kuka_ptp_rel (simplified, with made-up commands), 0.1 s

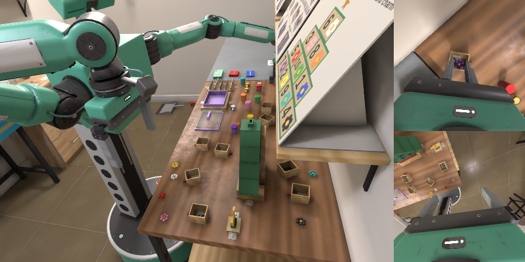R joints -14 129 31 112 -51 87 -144, 461 -348 401, 0 0 -100, 0 -100 0, 110. L joints 90 68 -115 49 132 -61 -72, 628 712 61, 33 -26 -91, -63 -77 -1, 27. Torso joints 612. Base. Camera 781 -629 697, -41 69 -59, 90 41 -14

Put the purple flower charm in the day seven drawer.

L: PTP_REL {A1 -0.09, A2 -0.24, A3 0.08, A4 -0.14, A5 0.00, A6 0.02, A7 0.11}
L: GRIP(0.0)
